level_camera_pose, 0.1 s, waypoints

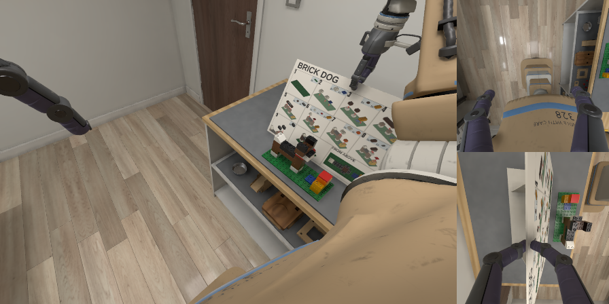R 379 286 522, 0 100 0, -78 0 -62, 0, tips 0 -12 145, 0 2 145. L -201 111 92, 0 100 0, 79 0 62, 126, tips 0 75 146, 0 -74 147. Base. Head -38 48. Camera 576, 0 74 67, 100 0 0
R595571381500600500422500438000t500500500i500500500 L450528273500600500579500562126t500500500i500500500 B500500500 E500500

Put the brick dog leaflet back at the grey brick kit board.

R601575385500600500421500439000t500514494i500480488
